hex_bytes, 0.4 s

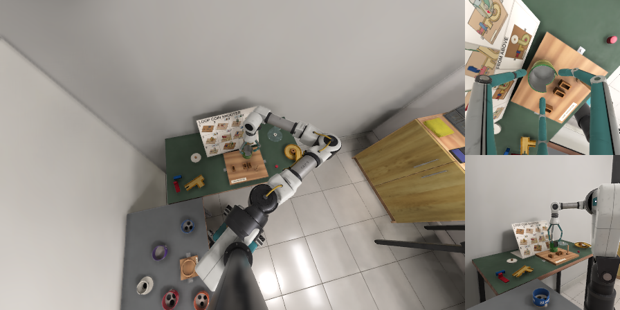R 99 936 497, 0 100 0, 22 1 -98, 80, tips 0 -47 200, 40 23 199, -41 23 200. Base. Head -48 64. Camera 1048, 0 90 43, 100 0 0

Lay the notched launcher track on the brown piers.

4559138208057FB7018B3800800800800800800800800800800800800800800
